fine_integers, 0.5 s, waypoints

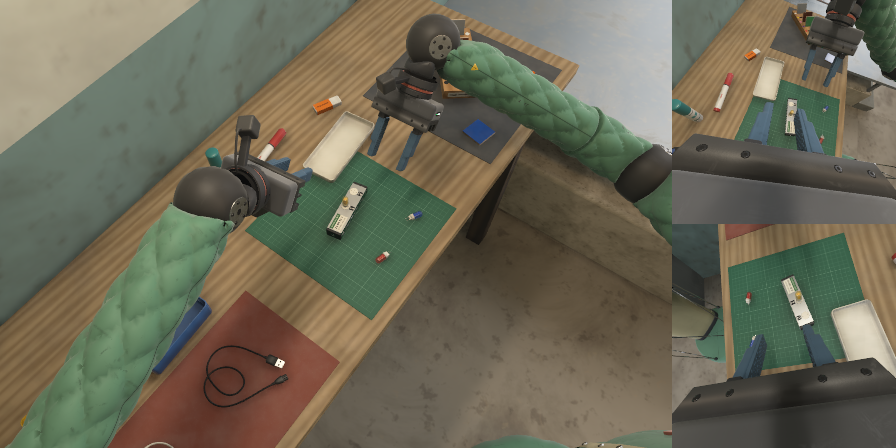R 703 220 102, -43 46 -78, 76 65 -3, 52. L 642 392 205, 57 -53 -63, -69 -73 0, 31. Camera 155 405 869, 49 -7 -87, -22 -97 -5
70337,21974,10220,-10477,-22554,-3287,5170,64210,39241,20451,24022,-9550,11441,3053

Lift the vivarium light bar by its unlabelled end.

71559,26810,7859,-8692,-24088,-2683,5171,65605,35849,20030,23825,-9989,11106,3053
